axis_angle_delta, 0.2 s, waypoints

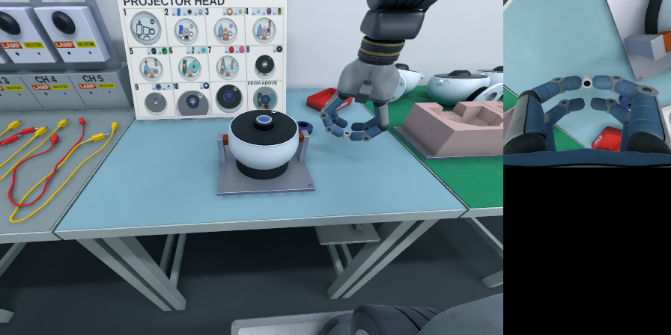R 671 -47 827, 4 -2 -100, 51 86 0, 13, tips 18 -14 130, 18 15 130, -18 12 130, -18 -12 130. Base. Head -4 43. Camera 317 184 1071, 73 -5 -68, -7 -100 0

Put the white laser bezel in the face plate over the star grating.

position: 1.0 2.9 4.3; rotation: 0.66 0.70 0.27 0.2; gripper: 1.1; thumb: 0.0 0.0 0.0; index: 0.0 -0.1 0.0; middle: 0.0 0.0 0.0; ring: 0.0 0.0 0.0
base: 0.0 0.0 0.0
head: -0.1 0.0
